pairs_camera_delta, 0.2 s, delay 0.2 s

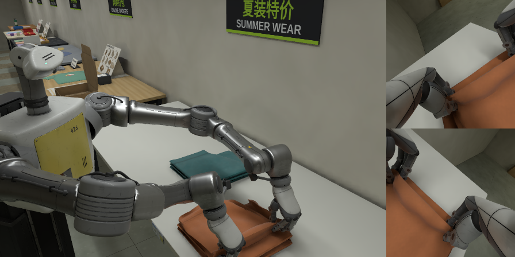R 99 367 966, -11 77 63, 66 53 -53, 3, tips 15 32 135, 25 52 135, 3 51 135, -11 49 130. L 268 317 1060, -15 78 60, -50 -58 64, 1, tips 16 -37 135, 26 -55 136, 3 -55 137, -12 -51 131. Base. Camera 1587, -4 -92 -40

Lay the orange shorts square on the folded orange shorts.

R: position x=+2 y=+3 z=+0 rotation rx=+0.0 ry=+0.1 rz=+0.0 grip=-3 thumb thumb_x=+5 thumb_y=+40 thumb_z=-17 index index_x=-6 index_y=-21 index_z=-11 middle middle_x=+3 middle_y=-10 middle_z=-6 ring ring_x=+0 ring_y=-2 ring_z=-1 | L: position x=+3 y=+4 z=-1 rotation rx=-0.1 ry=+0.1 rz=+0.0 grip=-1 thumb thumb_x=+5 thumb_y=-38 thumb_z=-18 index index_x=-8 index_y=+23 index_z=-11 middle middle_x=+3 middle_y=+14 middle_z=-8 ring ring_x=+0 ring_y=-1 ring_z=+0 | base forward=+0 left=+0 turn_left=+0.0
